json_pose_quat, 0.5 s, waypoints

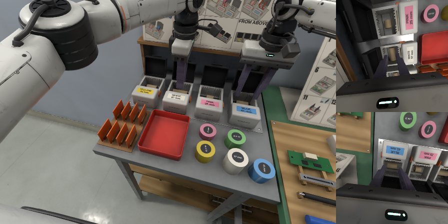R 594 -164 71, 0 0 -100, 5 100 0, 48. L 609 67 70, 0 0 -100, -100 6 0, 30. Base. Head 12 49. Camera 147 16 426, 65 14 -75, 21 -98 0
{"right": {"position": [0.594, -0.164, 0.071], "rotation": [0.001, -0.027, -1.000, -0.002], "gripper": 0.048}, "left": {"position": [0.609, 0.067, 0.070], "rotation": [0.000, 0.686, -0.727, -0.003], "gripper": 0.030}, "base": [0.000, 0.000, 0.000], "head": [0.213, 0.848]}

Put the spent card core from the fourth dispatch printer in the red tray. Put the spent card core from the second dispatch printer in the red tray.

{"right": {"position": [0.594, -0.164, 0.063], "rotation": [-0.001, -0.027, -1.000, 0.000]}, "left": {"position": [0.609, 0.067, 0.064], "rotation": [0.001, 0.689, -0.725, 0.003]}}
